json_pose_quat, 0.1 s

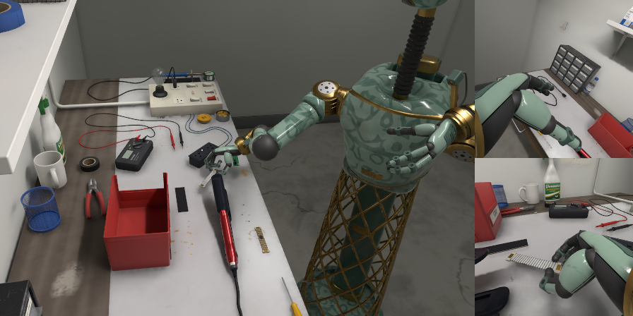R 239 -453 27, 71 5 -71, 8 -100 1, 7, tips 15 25 90, 15 52 92, 6 37 56. L 381 60 415, 22 -87 -43, -94 -32 16, 81, tips 13 10 103, 18 -89 104, 3 -89 105. Camera 1100 151 839, -70 -42 -58, -54 84 5
{"right": {"position": [0.239, -0.453, 0.027], "rotation": [0.012, -0.923, -0.037, -0.383], "gripper": 0.007, "thumb": [0.015, 0.025, 0.090], "index": [0.015, 0.052, 0.092], "middle": [0.006, 0.037, 0.056]}, "left": {"position": [0.381, 0.060, 0.415], "rotation": [0.362, 0.710, -0.459, 0.392], "gripper": 0.081, "thumb": [0.013, 0.010, 0.103], "index": [0.018, -0.089, 0.104], "middle": [0.003, -0.089, 0.105]}}

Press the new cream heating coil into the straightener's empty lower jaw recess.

{"right": {"position": [0.240, -0.452, 0.036], "rotation": [0.012, -0.922, -0.037, -0.384], "gripper": 0.004, "thumb": [0.015, 0.027, 0.089], "index": [0.015, 0.049, 0.090], "middle": [0.006, 0.037, 0.057]}, "left": {"position": [0.382, 0.061, 0.415], "rotation": [0.362, 0.710, -0.459, 0.393]}}
